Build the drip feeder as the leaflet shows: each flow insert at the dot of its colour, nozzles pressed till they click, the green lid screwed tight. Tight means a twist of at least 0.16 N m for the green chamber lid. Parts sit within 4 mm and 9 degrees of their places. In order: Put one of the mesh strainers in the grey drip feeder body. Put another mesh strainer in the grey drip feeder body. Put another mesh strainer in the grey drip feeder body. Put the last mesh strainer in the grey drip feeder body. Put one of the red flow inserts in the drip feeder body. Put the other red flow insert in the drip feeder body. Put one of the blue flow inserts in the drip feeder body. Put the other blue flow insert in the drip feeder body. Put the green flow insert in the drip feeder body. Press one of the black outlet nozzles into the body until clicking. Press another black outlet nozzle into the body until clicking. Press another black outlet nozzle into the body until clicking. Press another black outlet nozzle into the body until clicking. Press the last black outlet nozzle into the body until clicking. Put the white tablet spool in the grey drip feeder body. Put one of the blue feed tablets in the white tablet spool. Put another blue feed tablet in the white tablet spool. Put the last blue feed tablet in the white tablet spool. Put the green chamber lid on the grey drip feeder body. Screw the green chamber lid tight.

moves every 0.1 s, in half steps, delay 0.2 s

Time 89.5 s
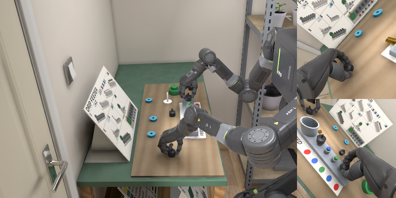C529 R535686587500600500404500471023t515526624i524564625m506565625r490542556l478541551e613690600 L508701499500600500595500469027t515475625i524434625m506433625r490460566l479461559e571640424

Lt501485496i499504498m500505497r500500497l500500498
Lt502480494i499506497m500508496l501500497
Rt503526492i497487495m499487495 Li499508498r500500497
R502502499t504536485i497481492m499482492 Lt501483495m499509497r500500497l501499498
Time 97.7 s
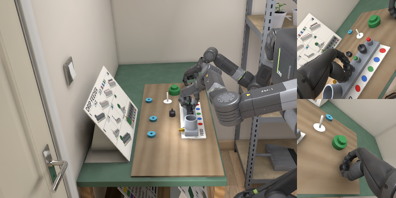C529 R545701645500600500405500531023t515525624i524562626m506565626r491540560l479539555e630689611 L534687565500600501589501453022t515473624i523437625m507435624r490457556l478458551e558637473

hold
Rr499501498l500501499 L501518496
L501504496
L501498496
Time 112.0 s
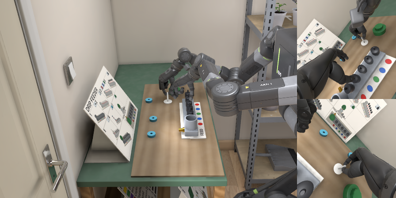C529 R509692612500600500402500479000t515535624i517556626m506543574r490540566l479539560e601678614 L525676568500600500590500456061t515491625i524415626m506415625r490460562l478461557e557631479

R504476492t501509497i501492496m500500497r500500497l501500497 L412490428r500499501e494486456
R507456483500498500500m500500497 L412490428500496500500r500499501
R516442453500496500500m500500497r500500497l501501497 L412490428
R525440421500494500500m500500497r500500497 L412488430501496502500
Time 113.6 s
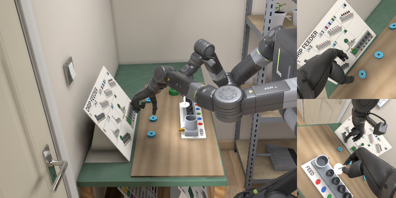C529 R528663549499600500406500465000t515536624i516554625m507545563r490542557l478542551e583674596 L482672535500600500592500461062t515492625i524415626m506415625r490460566l479461560e555627464

R522528438e492486513
R510538472498496501500
R503530495
hold
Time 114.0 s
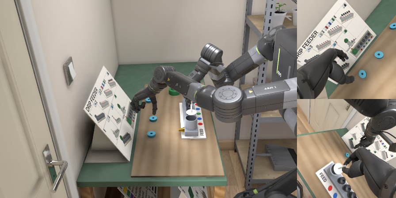C529 R532665536500600501407500463000t515536624i516554625m507545562r490542556l478542551e579669597 L482672535500600500592500461062t515492625i524415626m506415625r490460566l479461560e555626464

hold
hold
R503504501
R501510502
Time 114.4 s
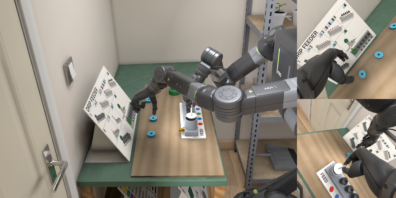C529 R532668536499600500407499462000t515536624i516555625m507545562r490542556l478542551e581671598 L482672535500600500592500461062t515492625i524415626m506415625r490460566l479461560e555626464

R501514502
R500516500
R502526499
R502536499
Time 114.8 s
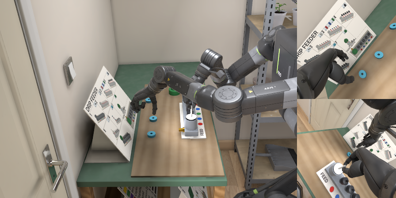C529 R532670536500600500407499462000t515536624i516555625m507545562r490542556l478542551e582672599 L482672535500600500592500461062t515492625i524415626m506415625r490460566l479461560e555626464

R502544499
R502546499
R502538499
R504526499
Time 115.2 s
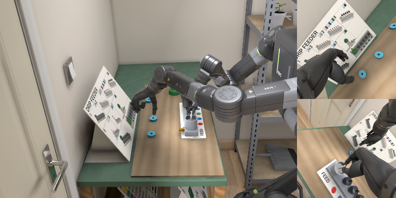C529 R532678536500600500407500462000t515536624i516555625m507545562r490542556l478542551e586675601 L482672535500600500592500461062t515492625i524415626m506415625r490460566l479461560e555626464

R501510497
hold
hold
hold
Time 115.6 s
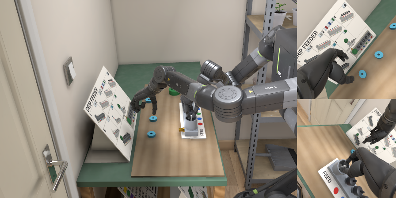C529 R532683536500600500407500462000t515536624i516555625m507545562r490542556l478542551e590677602 L482672535500600500592500461062t515492625i524415626m506415625r490460566l479461560e555626464

R502498499500498500500t501506498i501494498
Rt500502499i500498499
R502498499500498500500t500499500i500501500
R502496499t500499500i500501500
R502486499t500498500i500502500
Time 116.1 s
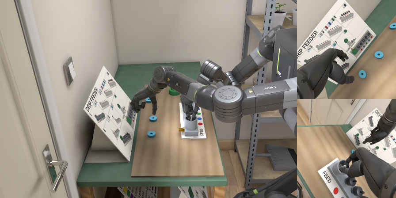C529 R532683536500600500408500461000t515536624i516555625m507545562r490542556l478542551e590677602 L482672535500600500592500461062t515492625i524415626m506415625r490460566l479461560e555626464

R500476500t500498500i500502500
R490472507t500494500i499507500m500500502r500499501l500499501
R473476519500502500500t500489500i499512500r501497503l500500503
R446494541500506500500t500485500i499516500m500499507r500499506l500499504
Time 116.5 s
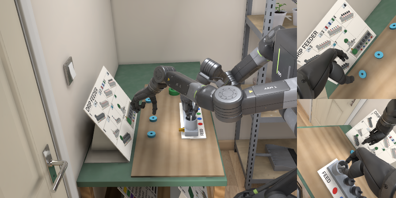C529 R532680537500600500408500461003t515533624i516557625m507545562r490542556l478542551e589676602 L482672535500600500592500461062t515492625i524415626m506415625r490460566l479461560e555626464

R425514556500510500500t500483500i499518500m500499504r500499505l501498506
R411526569500512500500t500484500i499517500m500499508l501498503
R406530572500512500500i500511500r500500502l500500502
R406530572500512500500m500500505r500500502l500500502
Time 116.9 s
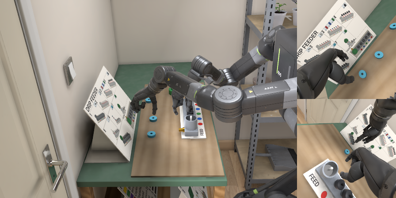C529 R521680545500600500406500465029t515516624i515577625m507544568r490540562l478540556e586673604 L482672535500600500592500461062t515492625i524415626m506415625r490460566l479461560e555626464

R407532570501514502500r500500502
R409530569501514502500r500500502
R415528563501512502500r500500502
R434520549501510502500l501499501
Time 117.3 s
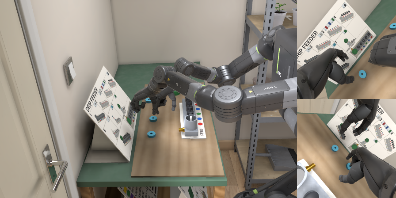C529 R502687559501600500404500473041t515508624i515585625m507544574r490540564l478540559e584670607 L482672536500600500592500461062t515492625i524415626m506415625r490460566l479461560e555626464

R454514534
R476506516501504502500
hold
hold
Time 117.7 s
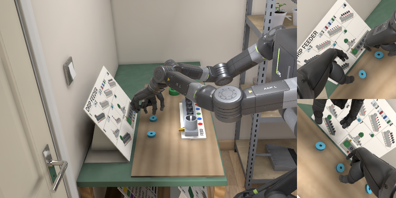C529 R490691568501600500402500478041t515508624i515585625m507544574r490540566l479539560e580667606 L482672536500600500592500461062t515492625i524415626m506415625r490460566l479461560e555626464

hold
hold
Ri500502500m500500501
Rt500496501i502507501m499501512
Rt500488501i505514501m498512533
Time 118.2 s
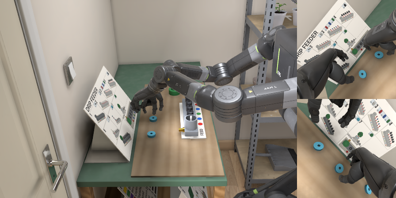C529 R489691568500600500402500479041t515508624i515585625m507544574r490540566l479539560e580666606 L482672535500600500592500461062t515492625i524415626m506415625r490460566l479461560e555626464

Rt500483499i506517499m499541546
Rt500485498i507513498m501555537
Rm502548517
Rm501528502
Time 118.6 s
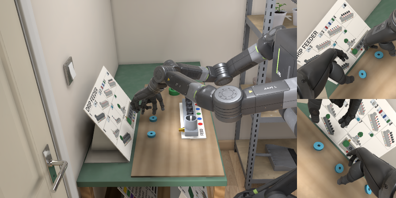C529 R489691568500600500402500479076t515494625i520602626m505567617r490540566l479539560e580666606 L482672536500600500592500461062t515492625i524415626m506415625r490460566l479461560e555626464

Rm500511499
hold
hold
hold
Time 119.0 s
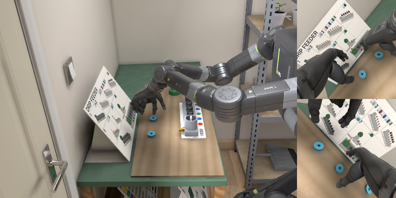C529 R489691568500600500402500479096t515488623i524604625m506606625r490540566l479539560e580666606 L482672536500600500592500461062t515492625i524415626m506415625r490460566l479461560e555626464

Rt500505501i500499500m500498500
Rt500511501i500493500m500493500
Rt500516501i500489500m500487500
Rt500513500i500491499m500487500
Rt500505500i500490499m500487500
Rt500505500i500494500m500495500
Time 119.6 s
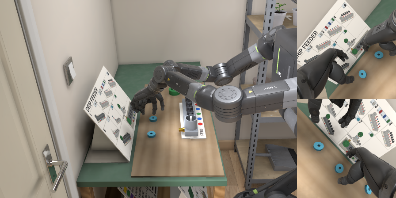C529 R489691568500600500402500479079t515501624i524594625m506596625r490540566l479539560e580666606 L482672536500600500592500461062t515492625i524415626m506415625r490460566l479461560e555626464

Ri500495500m500495500
Rt500507500m500499500l500500499
Rt500501500l500500499
Rm500499500l501500500
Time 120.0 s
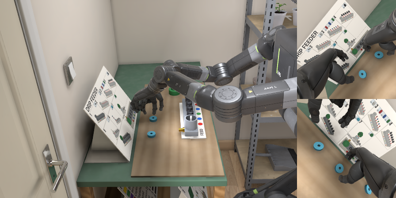C529 R489691568500600500402500479064t515508624i524586625m506587625r490540566l479539560e580666606 L482672536500600500592500461062t515492625i524415626m506415625r490460566l479461560e555626464

Rl500500501
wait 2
R502510499t500504500i500495500m500496500
R502524499t500505500i500494500m500495500
R501540497t500505500m500495500
R501544497t500504500i500495500m500495500
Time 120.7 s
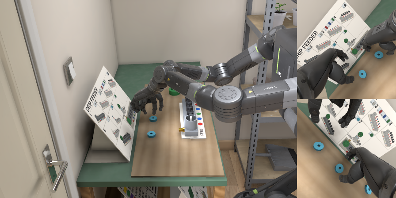C529 R489692568500600500402500479061t515509624i524585625m506585625r490540566l478539560e580667606 L482672536500600500592500461062t515492625i524415626m506415625r490460566l479461560e555626464

R503540497t500504500i500495500m500495500
R504530499t500504500m500495500
R503516497t500504500i500496500m500495500
R501506497t500504500i500496500m500495500
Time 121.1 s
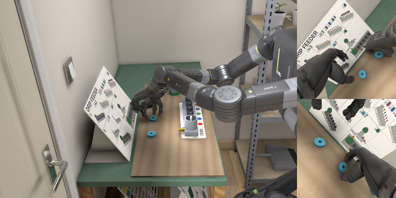C529 R489700568500600500402500479048t515515624i523578625m506578625r490540566l478539560e582669605 L482672536500600500592500461062t515492625i524415626m506415625r490460566l479461560e555626464

Rt500504500i500496500m500495500
Rt500504500i500496500m500495500
Rt500504500i500496500m500495500
Rt500504500i500496500m500495500
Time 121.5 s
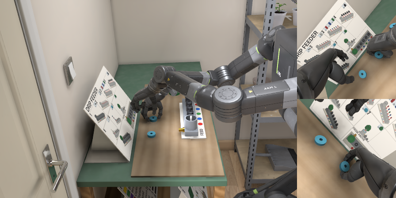C529 R489702568500600500402500479038t515519624i523573625m506572625r490540566l478539560e583670605 L482672536500600500592500461062t515492625i524415626m506415625r490460566l479461560e555626464

Rt500499500i500496500m501500500
R504494499t500501500i500501500m500499500
R510480493t500506499i500499500m500497499l500500499
R520464485500498500500t501512498i500498499m500495498r500500497l501500497
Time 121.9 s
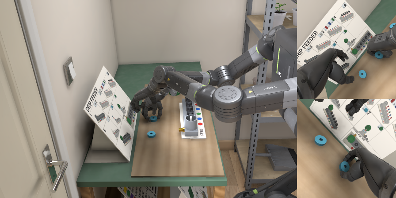C529 R489702568500600500402500479033t515521625i524569625m506569626r490540566l478539560e583670605 L482672536500600500592500461062t515492625i524415626m506415625r490460566l479461560e555626464

R542450468500494500500i500496499m500495498
R564444452500492500500t500511498i499495499m500494498r500500497l501501497
R582444440500490500500r500500497l501500497
R587444436500490500500t500512498i499495499m500493498l501500498
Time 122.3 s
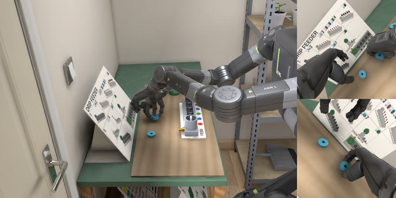C529 R493697566500600500403500478031t515522624i524569625m506569625r490540564l479539558e583670606 L482672536500600500592500461062t515492625i524415626m506415625r490460566l479461560e555626464

R587444436502490499500r500500497l500500498
R586444434502490499500r500501497l500500498
R588444434499490498500l500500498
R588444434499490498500
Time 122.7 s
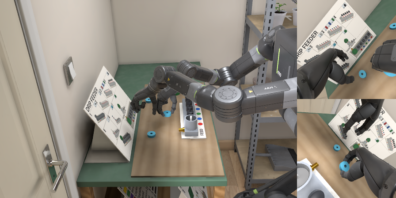C529 R508687554499600500404499471031t515522624i523569625m506569625r490540561l479539555e586672606 L482672535500600500592500461062t515492625i524415626m506415625r490460566l479461560e555626464

R585450437499490498500r500501498l500501498
R578462441500492500500
R557488456499494498500
R534510474r499501499l500501499
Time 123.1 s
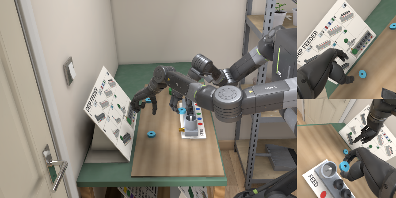C529 R525676542499600500406499465031t515522625i524569625m506569625r490541558l479540553e585673602 L482672535500600500592500461062t515492625i524415626m506415625r490460566l479461560e555626464

R513516489
R505506496500498500500
Rt501512497r500502499l500501500
hold
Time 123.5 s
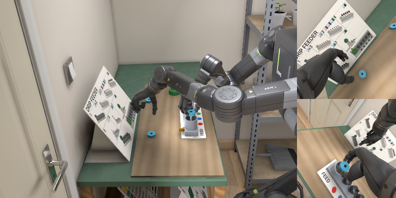C529 R532677536500600500407500463031t515522625i524569625m506569625r490542556l478541551e587675600 L482672535500600500592500461062t515492625i524415626m506415625r490460566l479461560e555626464

hold
R502504499
R502510499
R502516499
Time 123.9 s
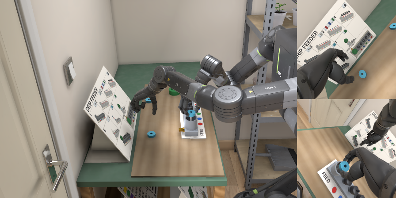C529 R532677536500600500407500462031t515523624i524569625m506569625r490543556l478542551e587675600 L482672535500600500592500461062t515492625i524415626m506415625r490460566l479461560e555626464

R502516499e505502509
R499512498e505500509
R500508500
hold
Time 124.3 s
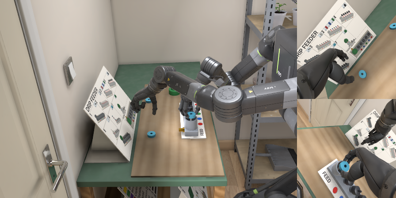C529 R533680536500600500407500462031t515523624i524569625m506569625r490543556l478542551e588676601 L482672535500600500592500461062t515492625i524415626m506415625r490460566l479461560e555626464

R502502499
hold
hold
R502498499500498500500t500506499i500497499m500497499
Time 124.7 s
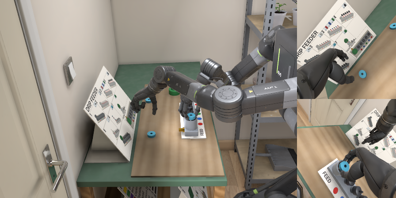C529 R532681536500600500407500462031t515523624i524569625m506569625r490543556l478542551e589676601 L482672535500600500592500461062t515492625i524415626m506415625r490460566l479461560e555626464

Rt499500500i500499500m500499500
R502498499500498500500t500499500i500501500m500501500
Rt500499500i500502500m500502500
R502494499t500499500i500503500m500503500
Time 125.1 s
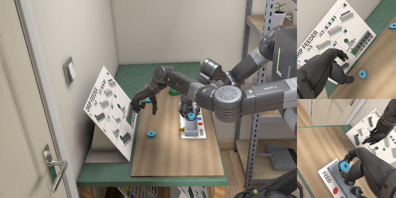C529 R532681536500600500408500461033t515521624i524569625m507569626r490543556l478542551e589676602 L482672535500600500592500461062t515492625i524415626m506415625r490460566l479461560e555626464

R502490499t500498500i500503500m500503500
R499474504t500492500i500508500m500509500r500498504l501498502
R494464513t500488500i500513500m500513500r500499503l500499503
R476468541501502502500r500498506l501498505
